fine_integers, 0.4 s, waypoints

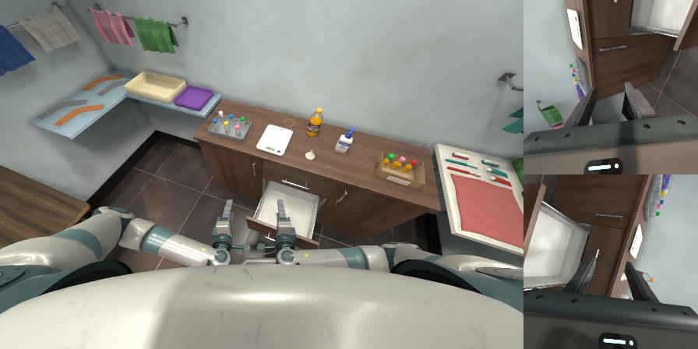R 404 -80 872, 88 0 -47, 47 0 88, 64. L 405 140 871, 88 1 -47, -47 0 -88, 63. Base. Head 0 58. Camera 123 1 1613, 53 0 -85, 0 -100 0
40371,-8002,87172,15601,15633,9367,6378,40464,13961,87135,-15617,15554,-9298,6295,0,0,0,-16,10114

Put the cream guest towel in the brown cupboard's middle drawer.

40377,-7996,87176,15608,15637,9368,6378,40467,13935,87142,-15612,15550,-9292,6295,-3355,-2707,2252,3,10108
